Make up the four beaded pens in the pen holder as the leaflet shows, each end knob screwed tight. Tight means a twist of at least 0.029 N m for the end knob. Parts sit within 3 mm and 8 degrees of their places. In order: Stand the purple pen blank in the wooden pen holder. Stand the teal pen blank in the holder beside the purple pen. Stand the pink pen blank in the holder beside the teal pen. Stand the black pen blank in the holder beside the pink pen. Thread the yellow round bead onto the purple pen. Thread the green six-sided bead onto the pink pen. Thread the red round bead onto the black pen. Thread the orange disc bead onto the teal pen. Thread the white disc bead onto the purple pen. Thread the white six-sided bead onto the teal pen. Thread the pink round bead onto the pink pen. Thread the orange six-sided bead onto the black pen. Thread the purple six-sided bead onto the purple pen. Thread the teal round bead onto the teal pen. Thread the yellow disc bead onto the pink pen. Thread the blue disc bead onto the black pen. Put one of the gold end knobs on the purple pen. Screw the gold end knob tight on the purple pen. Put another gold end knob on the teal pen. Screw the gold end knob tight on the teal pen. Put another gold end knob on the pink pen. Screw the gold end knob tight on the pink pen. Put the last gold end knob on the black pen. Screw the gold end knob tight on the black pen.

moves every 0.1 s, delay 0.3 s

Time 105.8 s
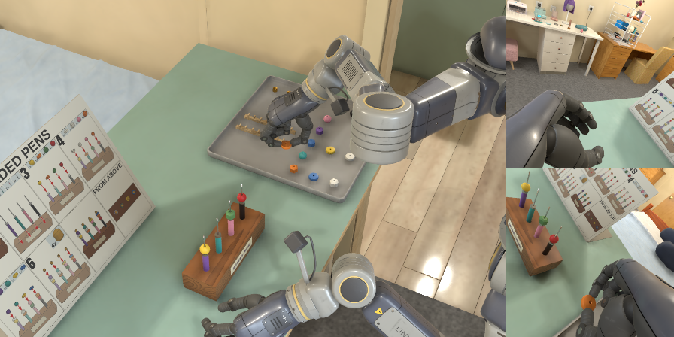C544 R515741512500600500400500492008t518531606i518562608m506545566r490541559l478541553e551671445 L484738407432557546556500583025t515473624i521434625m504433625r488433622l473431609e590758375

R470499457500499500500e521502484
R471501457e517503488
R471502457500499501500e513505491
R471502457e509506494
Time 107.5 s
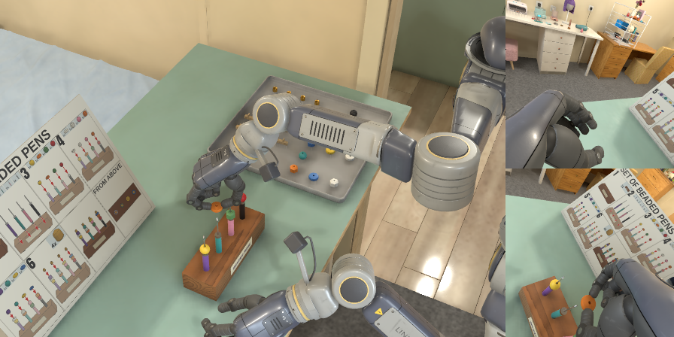C544 R482737466500600500401500488008t518531606i518562608m506545566r490541559l478541553e570677428 L484738407432557546556500583025t515473624i521434625m504433625r488433622l473431609e590758376

R501507498498500499500
R501513496497500498500
R501514498497500498500
R501511499
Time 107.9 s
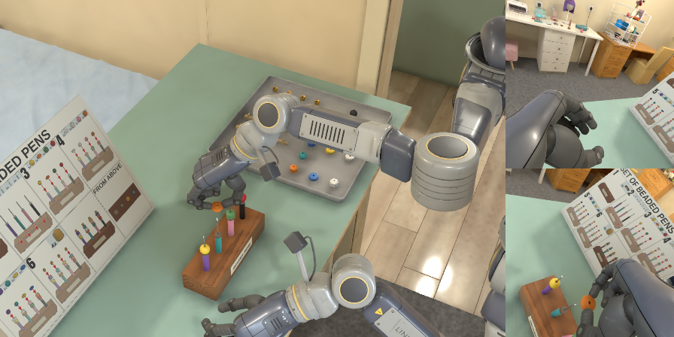C544 R482737466500600500401500488008t518531606i518562608m506545566r490541559l478541553e570677428 L484738407432557546556500583025t515473624i521434625m504433625r488433622l473431609e590758376

R501512500
R501514500e498503501
R501518501
R501520501
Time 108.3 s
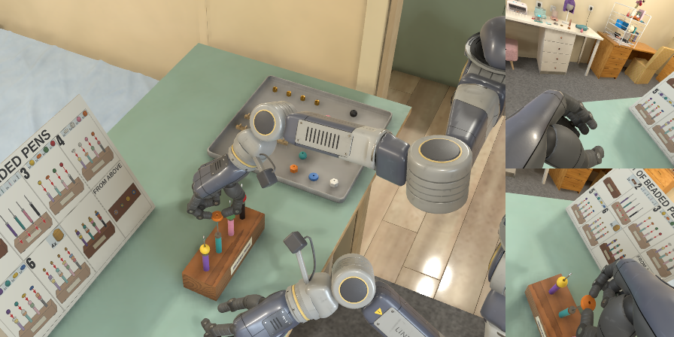C544 R482743465502600497401502487008t518531606i518562608m506545566r490541559l478541553e569679429 L484738407432557546556500583025t515473624i521434625m504433625r488433622l473431609e590758376

R501520501
R501517501
R501510501
hold
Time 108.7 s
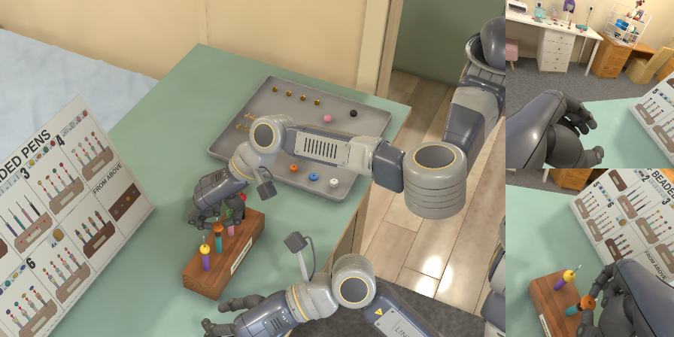C544 R482749464502600497401502487008t518531606i518562608m506545566r490541559l478541553e568682429 L484738407432557546556500583025t515473624i521434625m504433625r488433622l473431609e589758375

hold
hold
hold
Rt500501499i500498499
Rt501500500i500499500
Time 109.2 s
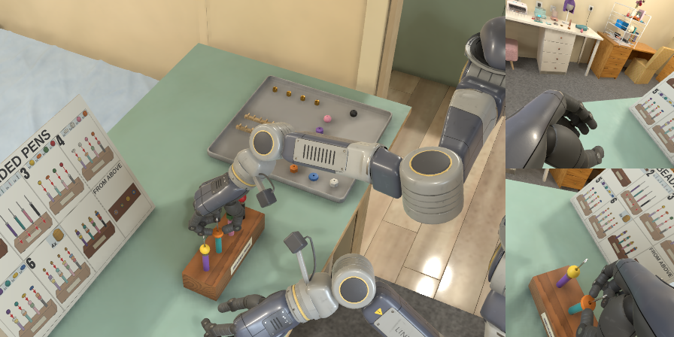C544 R482754464502600497401502488008t518531606i518562608m506545566r490541559l478541553e567685429 L484738407432557546556500583025t515473624i521434625m504433625r488433622l473431609e589758375

Rt500498500i500502500
Rt500497500i500503500
Rt499495501i500504500
Rt499496500i499504500
Rm500499504r500499503l500499502
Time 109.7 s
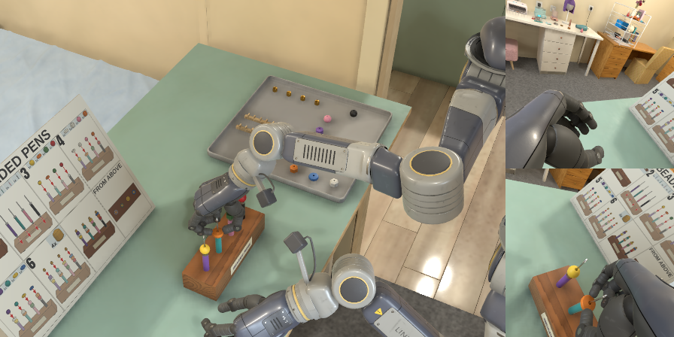C544 R482754464502600497401502488008t518530606i518563608m506545566r490541559l478541553e568685429 L484738407432557546556500583025t515473624i521434625m504433625r488433622l473431609e589758375

Rm500500506r500499505l501498503
R501495501m500499507l501498503
R501486501r500500504l501499503
R502473501m500500503l500500502e501481500
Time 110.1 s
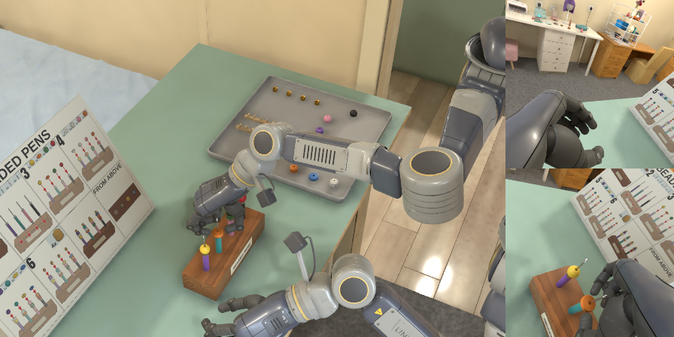C544 R482754464502600497401502488016t517525606i517568608m506544567r490541560l478540554e568685429 L484738407432557546556500583025t515473624i521434625m504433625r488433622l473431609e589758375

R503460502r500500502l500500502e504474499
R511460510500498500500e502477501
R523474524500495499500r500500501l500500502e499495501
R532487534500492500500
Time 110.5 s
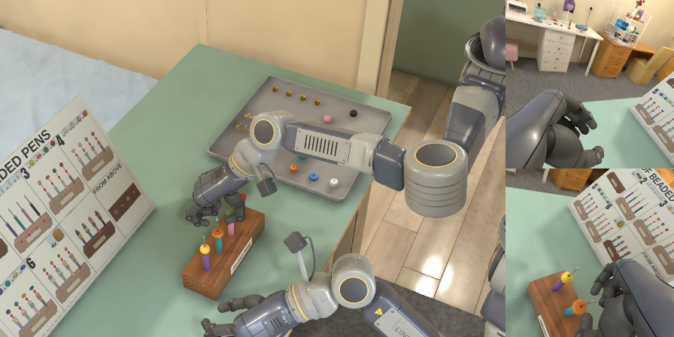C544 R482745465502600497401502487016t517525606i517568608m506544573r490540565l479539557e568681429 L484738407432557546556500583025t515473624i521434625m504433625r488433622l473431609e590758376

R535495539500491500500
R536499539500491500500
R537500539500491500500e481493514
R537502539500491500500e477493518
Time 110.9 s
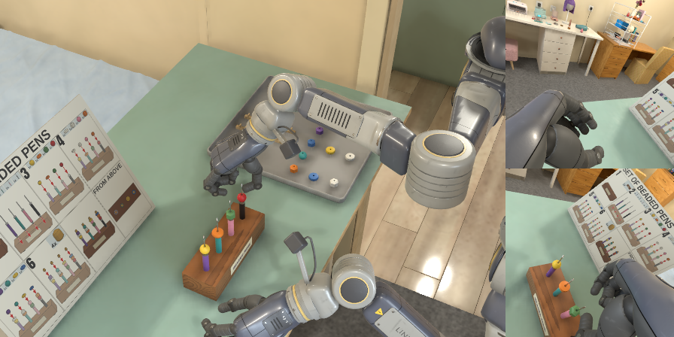C544 R493734475502600497402501479016t517525606i517568608m506544574r490540566l479539559e568676429 L484738407432557546556500583025t515473624i521434625m504433625r488433622l473431609e590758376

R536505539500491500500e473497522
R536511538500491500500e470500527
R535516537500490500500e468499532
R534521536500490500500e467507536
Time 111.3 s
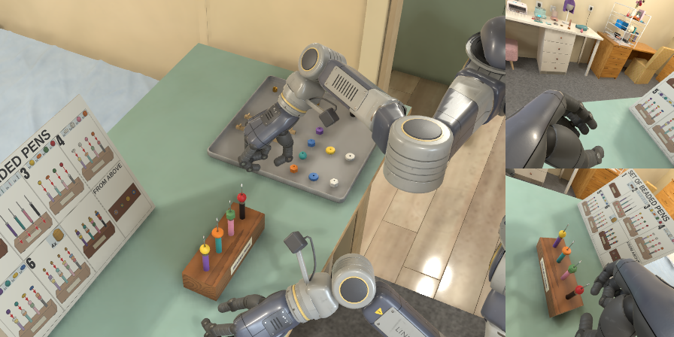C544 R508734492502600498406501466016t517525606i517568608m506544574r490540566l479539560e561674435 L484738407432557546556500583025t515473624i521434625m504433625r488433622l473431609e590758376

R532525534500491500500e469516538
R532528533500491500500e471518542
R532528533500491500500e473507549
R531528533501491500500e478505553 Le497499499
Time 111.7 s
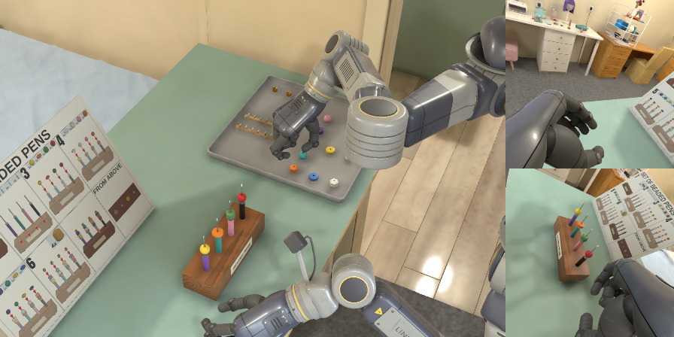C544 R521740505501600499411500455016t517525606i517568608m506544574r490540566l479539560e548675448 L484738407432557546556500583025t515473624i521434625m504433625r488433622l473431609e589758375

R531528533501491500500e483515553
R532528532500491500500e487514554
R531527532501491500500e493515555
R530527532501491500500e498525549
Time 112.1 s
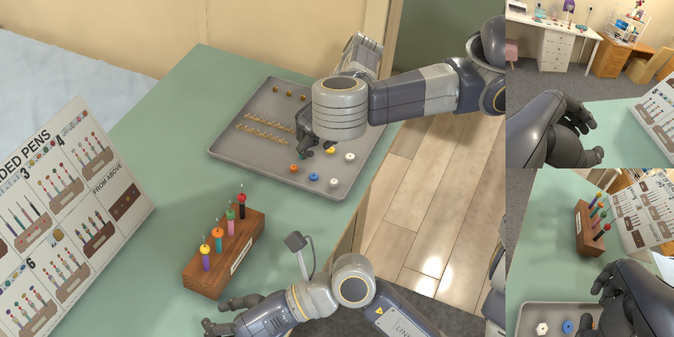C544 R536754521501600499419500442016t517525606i517568608m506544574r490540566l479539560e536681470 L484739407432557546556500583025t515473624i521434625m504433625r488433622l473431609e590758376

R530527532501491500500e503530546
R527523527500493500500
R520517519500495500500
R512511511501497500500
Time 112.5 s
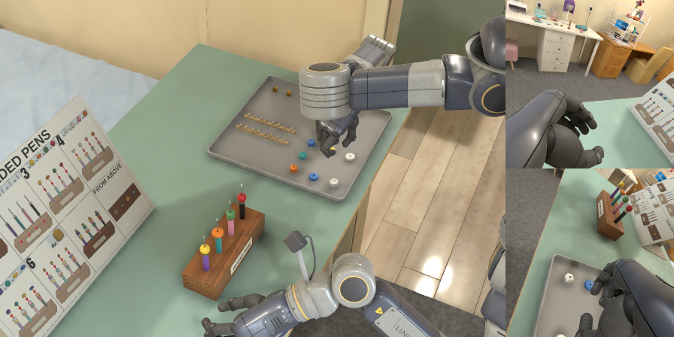C544 R550766535501600500427500432016t517525606i517568608m506544574r490540566l479539560e533690493 L484738407432557546556500583025t515473624i521434625m504433625r488433622l473431609e590758376

hold
hold
hold
hold
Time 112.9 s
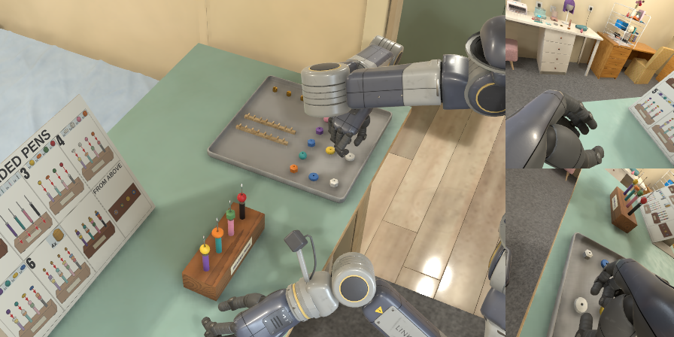C544 R557772543500600500432500427016t517525606i517568608m506544574r490540566l479539560e535699505 L485738407432557546556500583025t515473624i521434625m504433625r488433622l473431609e590758376

hold
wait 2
R501500498
hold
hold
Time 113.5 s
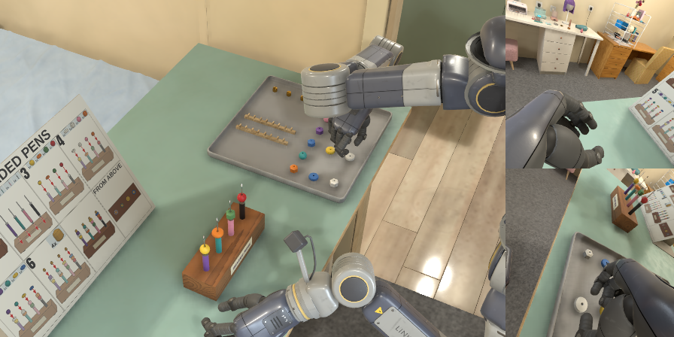C544 R557772543501600500432501427016t517525606i517568608m506544574r490540566l479539560e535699505 L484738407432557546556500583025t515473624i521434625m504433625r488433622l473431609e590758376

R500501500
R500502500
R500509499500499501500
R499516498
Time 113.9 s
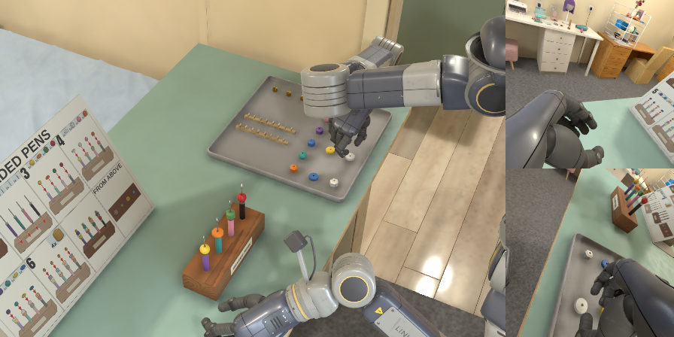C544 R557772543501600500432501427016t517525606i517568608m506544574r490540566l479539560e535699505 L484738407432557546556500583025t515473624i521434625m504433625r488433622l473431609e590758376

R499517498
R500514499e501503502
R501509499
hold
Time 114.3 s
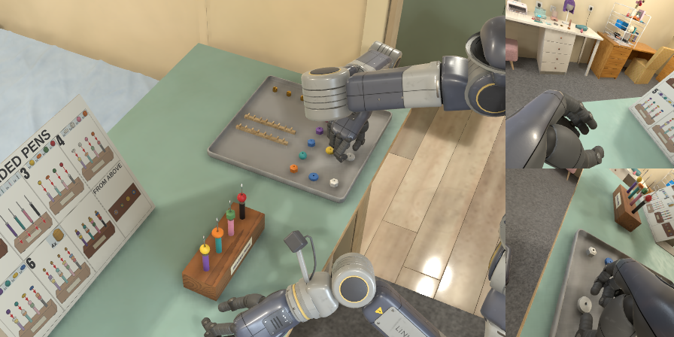C544 R556776542500600500433500426016t517525606i517568608m506544574r490540566l479539560e535701505 L484738407432557546556500583025t515473624i521434625m504433625r488433622l473431609e590758376

Rt500505500i500496501
hold
hold
R502503500500500500500i500496501
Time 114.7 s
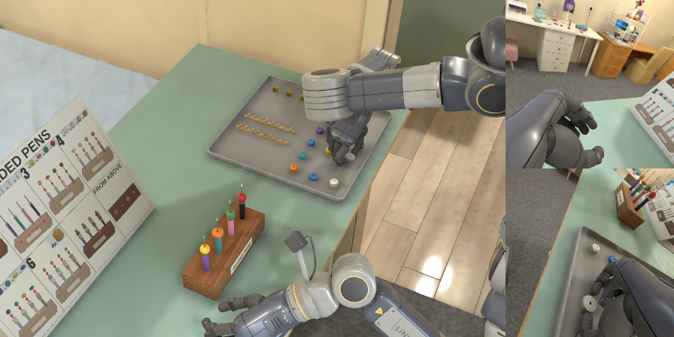C544 R556778542500600500433500426015t517525606i517567607m506544574r490540566l479539560e536702505 L485738407432557546556500583025t515473624i521434625m504433625r488433622l473431609e589758376

R502503501i500496501
Rt500498500i500499500
R502503501t500501499i500499499m500500498r500500498l500501498
Rm500500497r500500497l501500497
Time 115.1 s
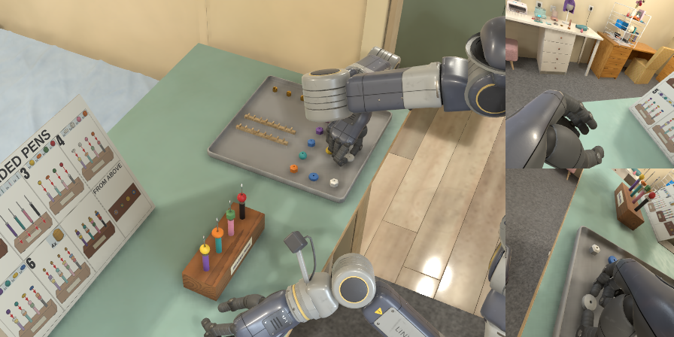C544 R556778542499600500433499426009t517530606i518564607m506544574r490540566l479539560e536702505 L484738407432557546556500583025t515473624i521434625m504433625r488433622l473431609e589758376

R502501501t501503500i500497500m500500497
R502496500t501502500m500500497r500500497l501500497
R500489499m500500497r500500497
R498480496t500503499i500496499m500500497l500500498
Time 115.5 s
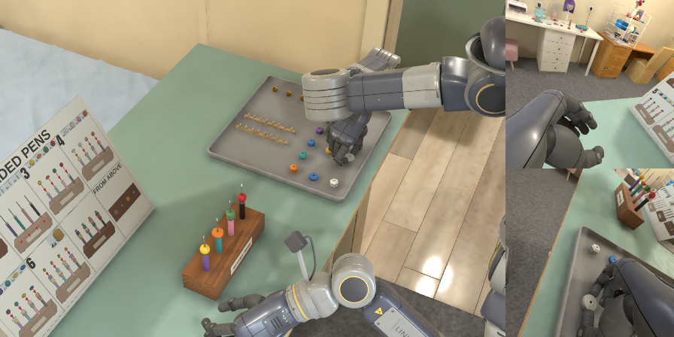C544 R556778542500600500433499426009t517530605i518563606m506544572r490540564l479539557e536702506 L484738407432557546556500583025t515473624i521434625m504433625r488433622l473431609e589758376

R491474488500503500500i501496499m500500497r500500497l500501498e494479483
R480472477500506500500t500503499m500500497r500501498e493471469
R472473468500508500500e495468456
R469474464500509500500e499465450
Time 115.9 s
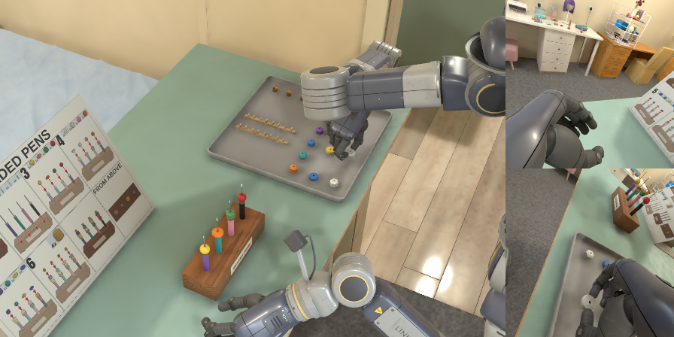C544 R555772541500600500432500427008t518530606i518562608m506544568r490540561l479539555e535700504 L484738407432557546556500583025t515473624i521434625m504433625r488433622l473431609e589758376

R469473463500509500500r499501499l500501499e505463447
R470473464499508500500e510465446
R470473465499508501500e516466447
R469473465500509501500e523467448
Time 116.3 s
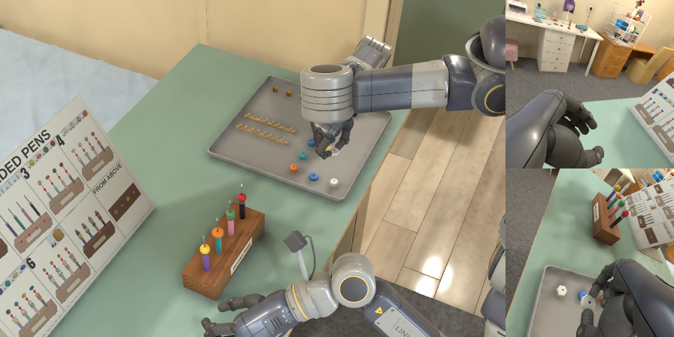C544 R544761529500600500425500434008t517531606i518562608m506544566r491541559l479540553e533686487 L484738407432557546556500583025t515473624i521434625m504433625r488433622l473431609e590758376

R469473464500509500500e529470450
R469474464500509500500
R468477464500509500500e535494452
R467480463500509501500e535515453
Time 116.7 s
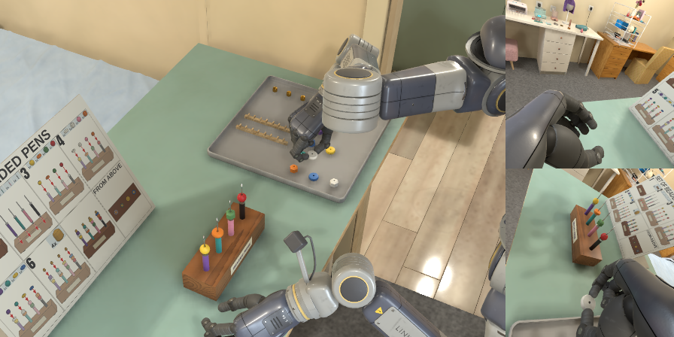C544 R530749514500600500417500445007t517531606i518562608m506544566r490542558l479541553e540671464 L484738407432557546556500583025t515473624i521434625m504433625r488433622l473431609e590758376

R466485462500509501500e534528457
R465491460500509501500
R465497459499509500500
R465500459499509500500
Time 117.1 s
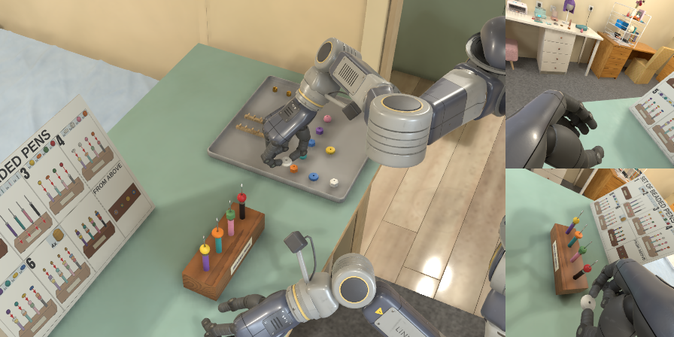C544 R516739498500600500410500456007t517531606i518562608m506544566r490542558l478541553e554669442 L485738407432557546556500583025t515473624i521434625m504433625r488433622l473431609e590758376

R464502460500509501500e520503487
R464502460500509501500
R465501460500509501500
R465502461500509500500
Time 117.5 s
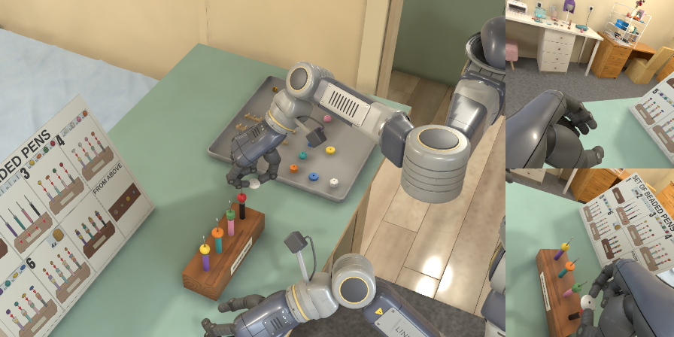C544 R500736480500600500405500469007t517531606i518562608m506544566r490542558l478541553e567675430 L484738407432557546556500583025t515473624i521434625m504433625r488433622l473431609e590758376

R470502467500508500500e500507499
R478501476500506501500e499503500
R487501486
hold
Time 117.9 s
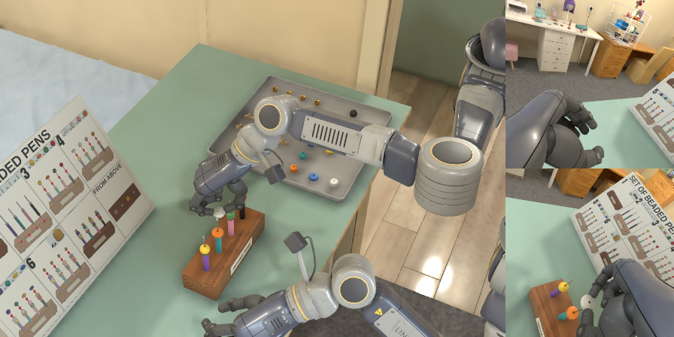C544 R482737460500600500402500483007t517531606i518562608m506544566r490542558l478541553e572678427 L484738407432557546556500583025t515473624i521434625m504433625r488433622l473431609e589758375

hold
R501500501
hold
hold
